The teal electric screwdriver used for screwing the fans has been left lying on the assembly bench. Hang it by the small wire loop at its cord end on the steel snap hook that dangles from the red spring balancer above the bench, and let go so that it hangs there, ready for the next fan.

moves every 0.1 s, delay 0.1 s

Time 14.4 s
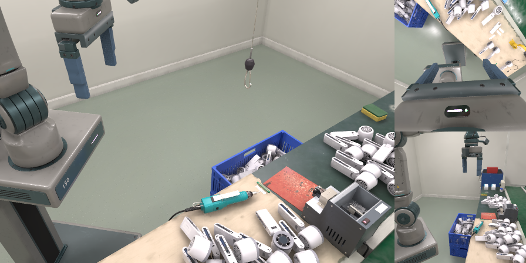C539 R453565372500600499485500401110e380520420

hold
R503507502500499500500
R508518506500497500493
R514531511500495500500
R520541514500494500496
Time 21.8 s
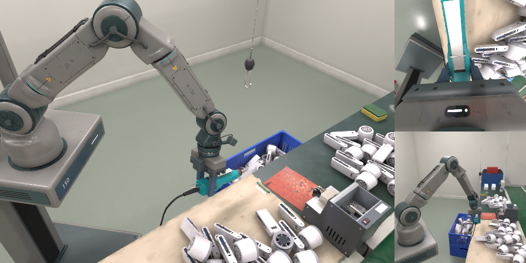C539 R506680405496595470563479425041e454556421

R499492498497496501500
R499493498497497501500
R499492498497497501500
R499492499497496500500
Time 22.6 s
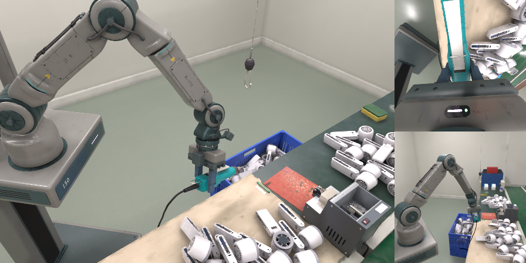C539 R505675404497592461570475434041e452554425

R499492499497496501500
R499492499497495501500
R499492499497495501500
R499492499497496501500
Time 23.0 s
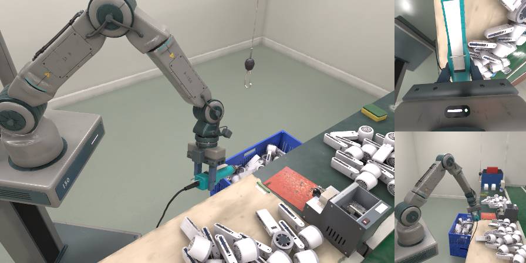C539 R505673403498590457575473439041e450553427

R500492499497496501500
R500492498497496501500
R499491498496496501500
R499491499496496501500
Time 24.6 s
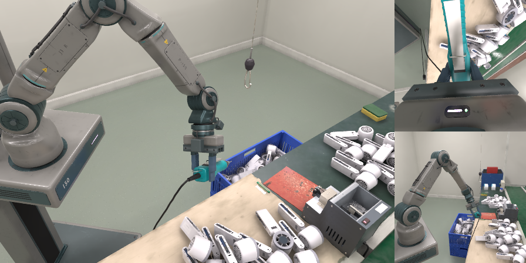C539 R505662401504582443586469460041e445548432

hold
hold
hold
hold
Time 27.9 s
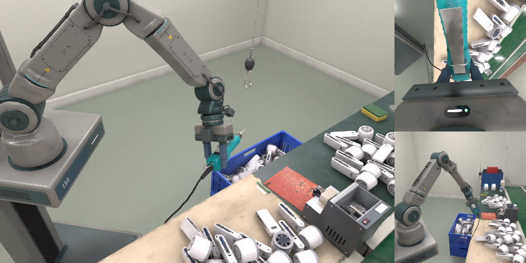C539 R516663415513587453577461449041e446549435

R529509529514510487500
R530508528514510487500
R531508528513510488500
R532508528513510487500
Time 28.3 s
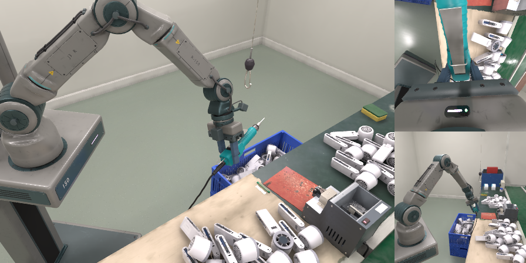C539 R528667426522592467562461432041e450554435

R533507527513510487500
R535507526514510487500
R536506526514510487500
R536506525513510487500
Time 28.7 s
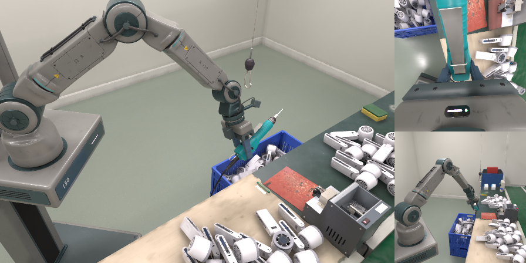C539 R541671437533592480545466417041e455560437

R534505523512509488500
R532504520511508489500
R526502515509506491500
R519501511507504493500
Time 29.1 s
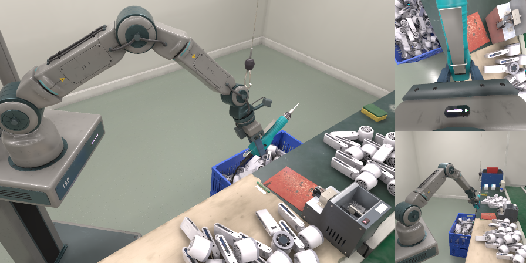C539 R555674446545589489529474408041e459568439

R509500506504502496500
hold
R500498500500500499500
hold
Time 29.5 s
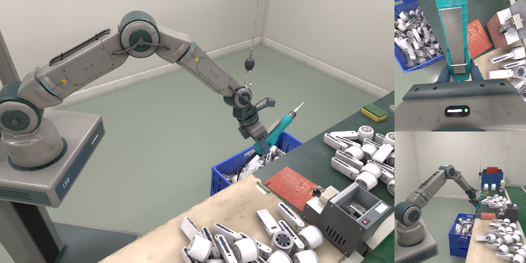C539 R559674448548587492525477406041e461571440

R500498500500500499500
R500497500
R501495500
R502494501
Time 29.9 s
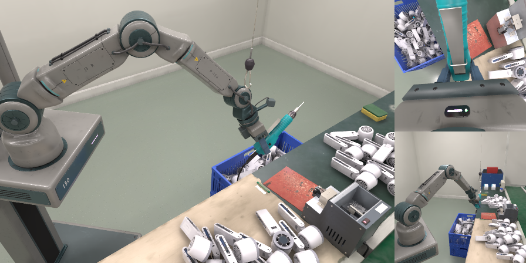C539 R559674448549587492525477406041e461571440

R502493502
R502493502
R503493502
R503493502
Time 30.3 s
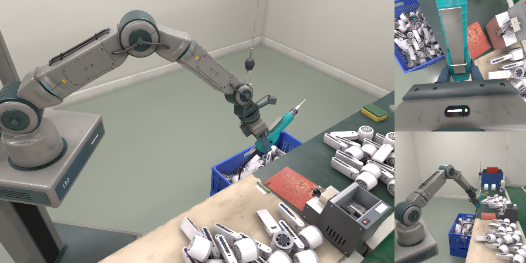C539 R560672449549587492525477406041e461571440

R503493502
R503492502
R503493501
R503493501
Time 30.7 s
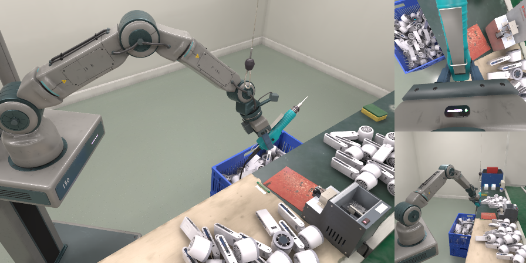C539 R561670450549587492525477406041e461571440

R503493502
R503493502
R502493502
R502493502
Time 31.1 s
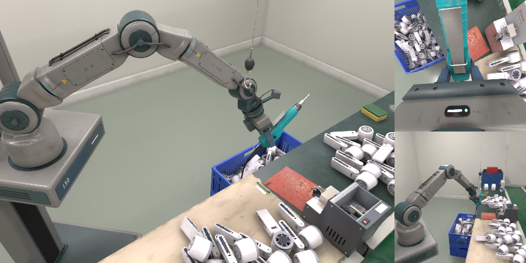C539 R562668450549587492525477406041e461571439

R503492502
R503493502
R503494502
R503494502
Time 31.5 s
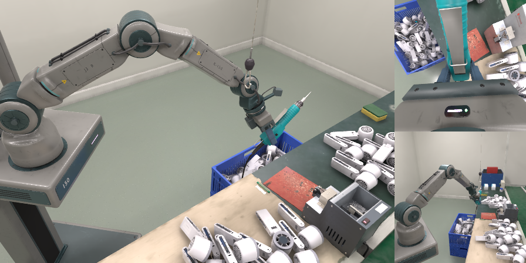C539 R563666451549587492525477406041e461571439

R503493502
R503492502
R502492502
R502493502
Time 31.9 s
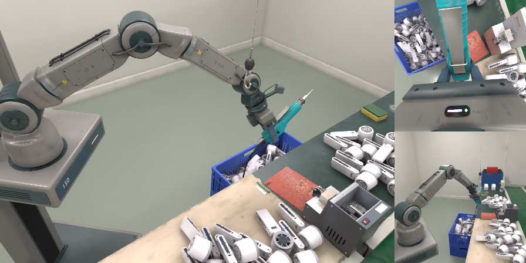C539 R565664452549587492525477406041e461571439

R503493502
R503493502
R503493501
R502493502
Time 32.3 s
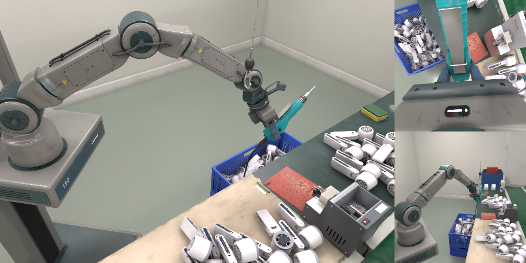C539 R566662453549587492525477406041e461571439

R503493502
R503493503
R503493502
R502493502
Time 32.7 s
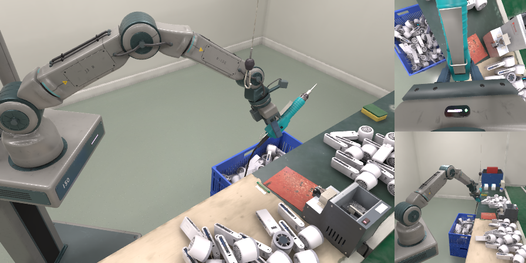C539 R567660454549587492525477406041e461572439

R503493502
R503493502
hold
hold
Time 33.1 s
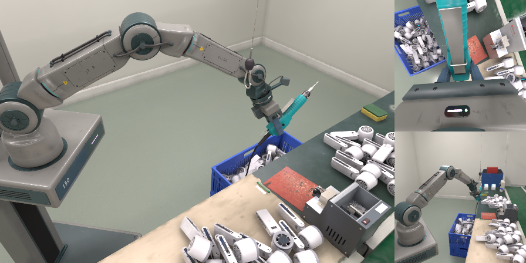C539 R568658455549587492525477406041e462572439

hold
R496496498497499500500
R492494496494497502500
R486492495489495504500
R483492493486494505500
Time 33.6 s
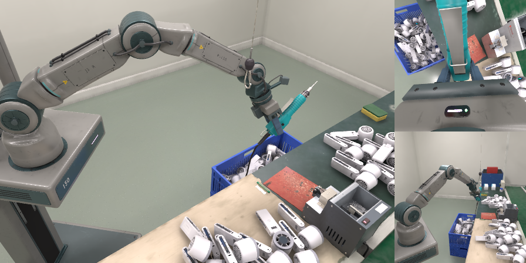C539 R567657454548587489527474407041e461571440

R481491492485493506500
R480489491484493506500
R479489489483492507500
R479489489483492507500
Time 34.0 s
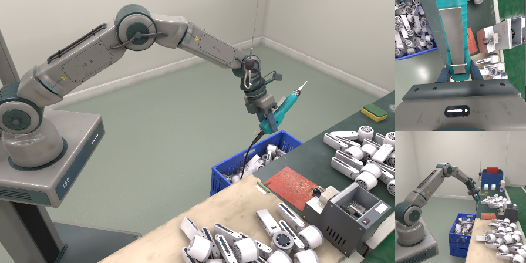C539 R560654451542588475538459417041e458568444

R479489488484493507500
R479488487484493506500
R478489487483493507500
R477488486483493507500
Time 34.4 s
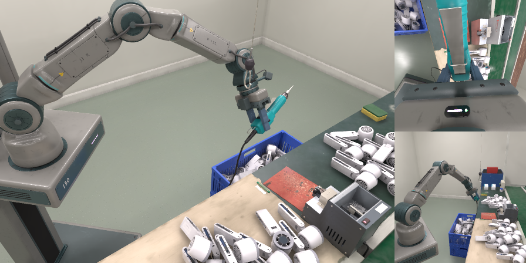C539 R552651446536584460551446433041e454564449

R477489485483493507500
R477488484484492507500
R477488483484492507500
R476488482484492507500
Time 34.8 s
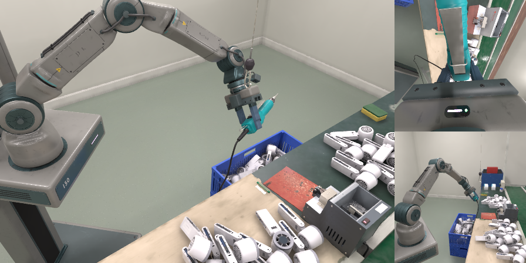C539 R543646440533576444563438453041e449560453

R475488481483493506500
R475488480483493507500
R474488479484493507500
R474488478484493507500
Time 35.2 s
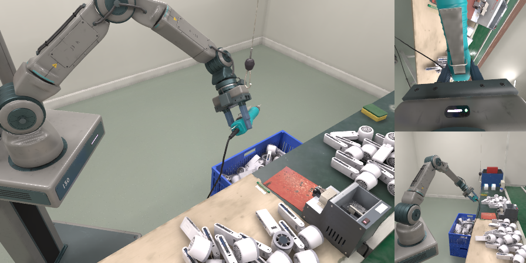C539 R533642433533565431573436475041e444555456

R474486477484493507500
R477487480484493506500
R485491486490495504500
hold
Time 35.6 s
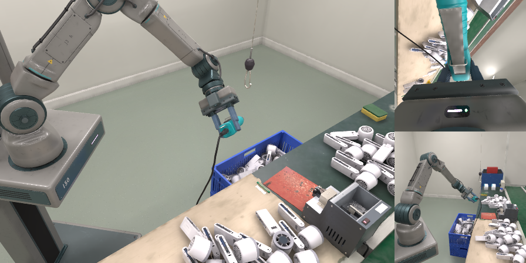C539 R523638424534551421580441496041e438550458

R499498499
hold
hold
hold
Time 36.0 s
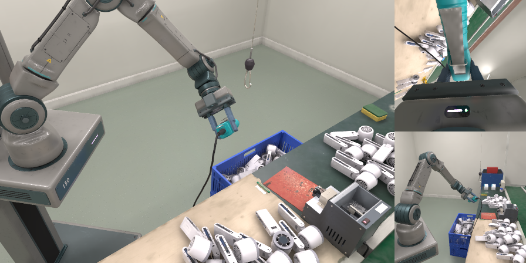C539 R522637422535549420582442500041e437550458

hold
hold
hold
R491493492493497503500
R483487484487494505500
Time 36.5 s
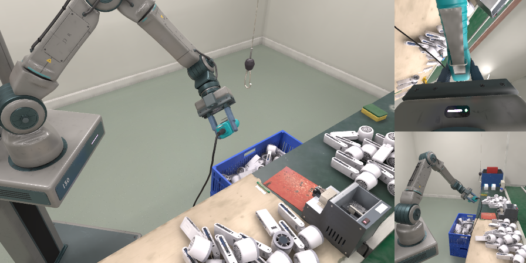C539 R522637422535549420582442500041e437550458

R479483479483493507500
R481482479484493507500
R484480480483493507500
R485478481483492507500e490491497
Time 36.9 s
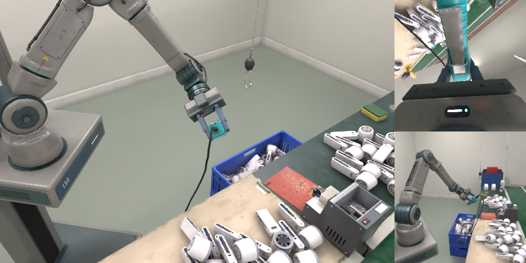C539 R514631414539534414586453520041e433547459

R488476483483492507500
R493474483484493507500
R497470484484493507500
R501468486484492507500
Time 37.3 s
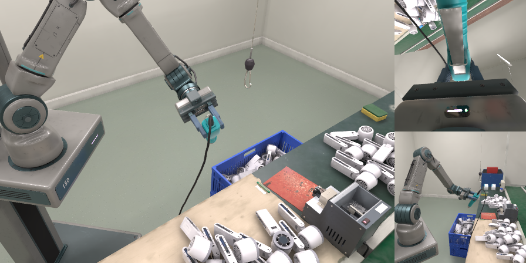C539 R510621407545518413587469539041e429543458

R504466487483492507500
R507466488483493507500
R510467489485493506500
R510468489486494505500
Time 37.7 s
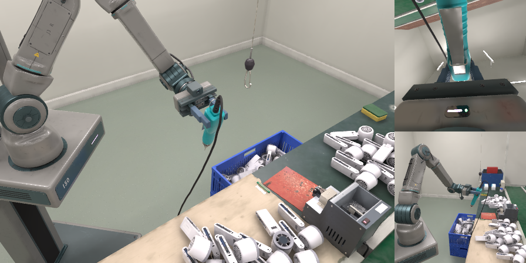C539 R512608402553503415584488552041e425540456

R510474491489495504500
R508481494492496503500
R505489498496498502500
R501495499
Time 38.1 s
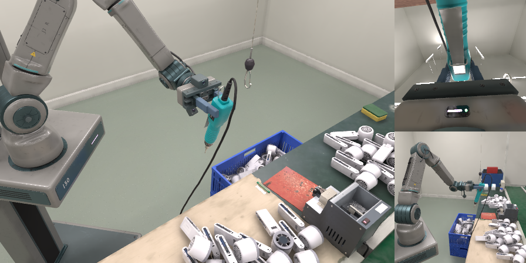C539 R516599399559495419581500559041e423537453

hold
hold
hold
hold
R500499500
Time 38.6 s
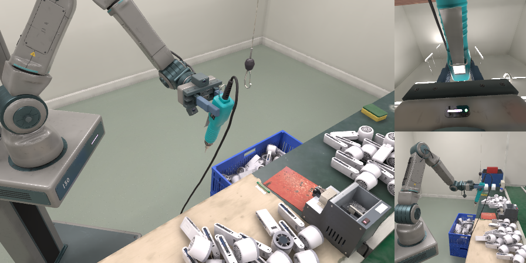C539 R516599399558495419581501559041e423537453

hold
hold
R508503503
R517506508500500501500
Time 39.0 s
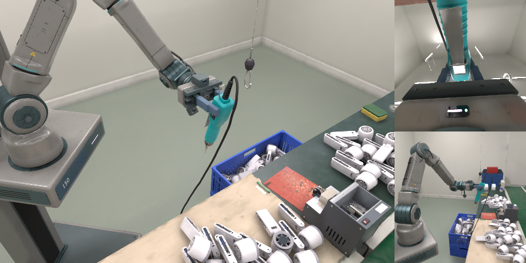C539 R516599399558495419581501558041e423537453

R527510514501500501500
R530511517501499501500
R531511519502499501500
R529509519
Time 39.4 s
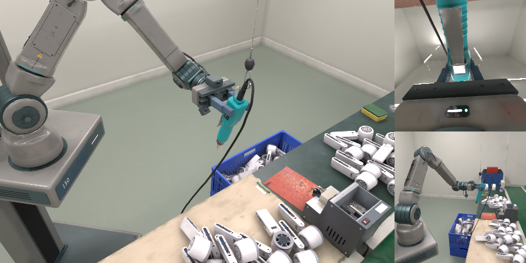C539 R527603405559497419581501559041e429543456

R524505518501500501500
R517502515
R509500512
R503499510
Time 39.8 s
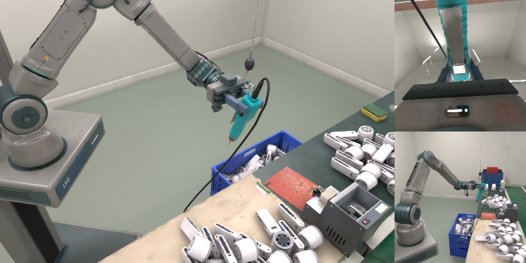C539 R536605411559498419581501558041e435549459

R497499512
R492498513501500501500
R489499514503500502500
R488499514505500503500
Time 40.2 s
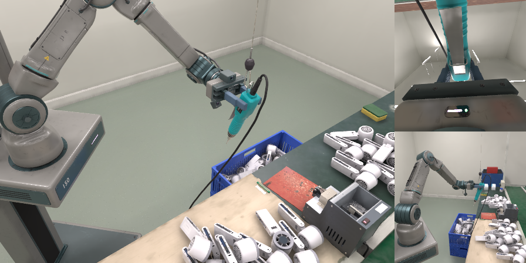C539 R534605416559500419581501559041e434549461

R488501515507500505500
R489502516509500506500
R490503515510500507500
R492505511510500507500
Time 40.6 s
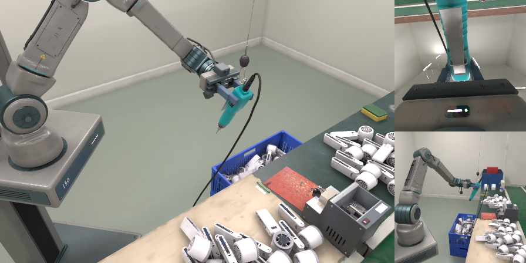C539 R530606422558512420581501559041e429544459

R495507506508500506500
R497509503505500504500
R499507501503500502500
hold
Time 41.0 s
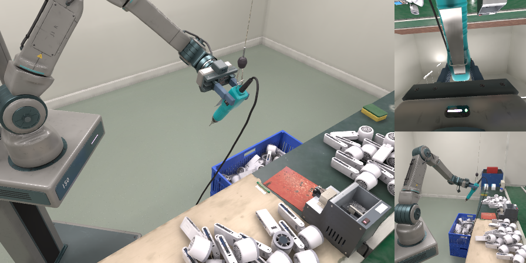C539 R528609425557523421581501559041e427541457

R500501499
hold
hold
R503501502504504495500
R506501503508509490500
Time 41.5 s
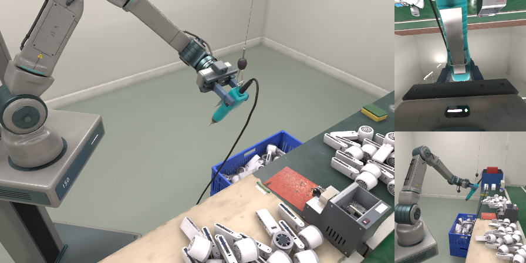C539 R528609425557524421581500559041e427541457

R509500505510512487500
R508500505511512487500
R508498504511512486500
R508498503511512486500
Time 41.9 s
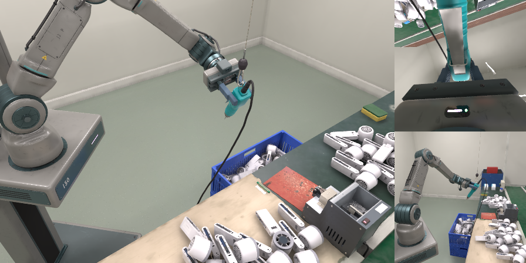C539 R531609427549525416587478544041e431545459

R508497503511512486500
R508497503511512486500
R508497502510512486500
R507497500513514484500
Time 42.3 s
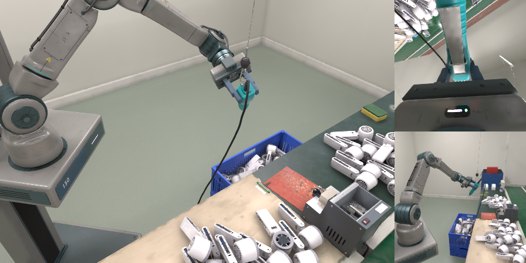C539 R534608428541527413587458527042e435549460

R508497500513514484500
R507496501511513485500
R507494501510512486500
R507494500510511486500
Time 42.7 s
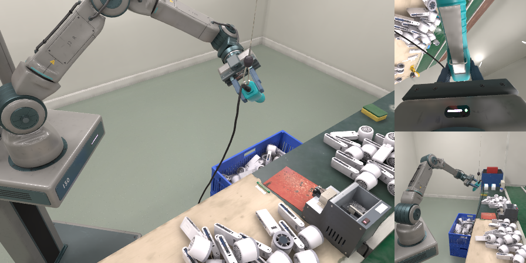C539 R537607428530535411578438502041e440554460

R507493499510511486500
R506494498510512486500
R505493499509511487500
R503494499507508490500
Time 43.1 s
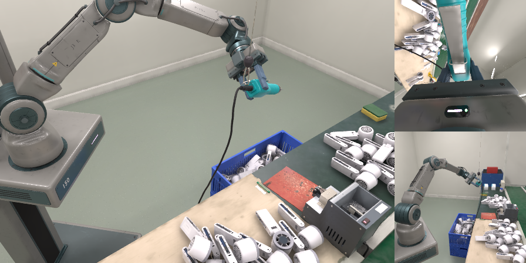C539 R540605428523542412564426481041e444557459

R501497499500502496500
R498501499493495502500
R496504499488491507500
R495504499486490509500
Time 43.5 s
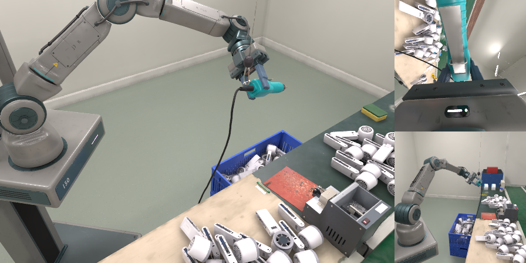C539 R540605428524539411562423483041e445558459

R495504498485490509500
R495505497485490509500
R494505497486491510500
R494505496486491510500
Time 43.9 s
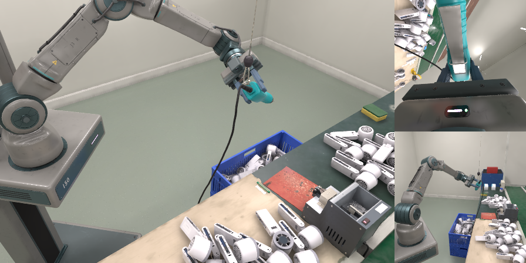C539 R538607427532524408572431507041e442558463

R495505496485491510500
R494505495485492510500
R495505495485493510500
R495505494485493510500
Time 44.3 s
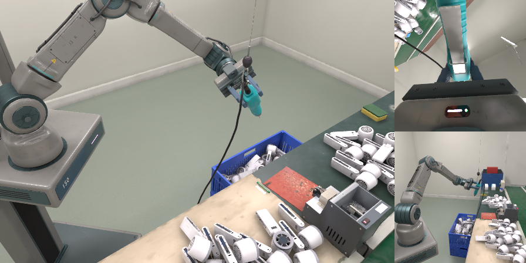C539 R536608425540510409579447529041e439557466

R494504493485493510500
R494503493485493511500
R494502492485494511500
R495502492485494511500
